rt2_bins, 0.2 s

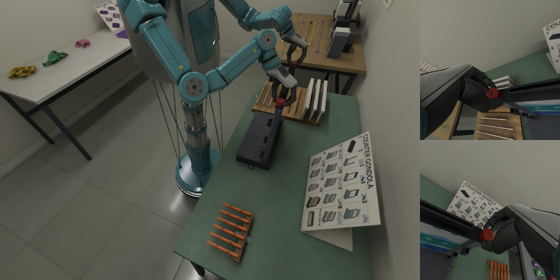R 479 -115 1143, 0 0 -100, 96 -29 0, 24, tips 11 26 124, 25 64 125, 6 67 125. L 480 216 1143, 1 0 -100, -87 -49 -1, 24, tips 21 -26 125, 24 -66 126, 5 -64 125. Base. Camera 502 -772 1600, -31 60 -74, 91 41 -5

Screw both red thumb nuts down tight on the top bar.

0 128 128 128 128 128 128 183 128 126 128 128 130 129 128 129 128 128 128 128 128 128 128 185 128 129 128 128 127 128 128 126 128 128 128 128
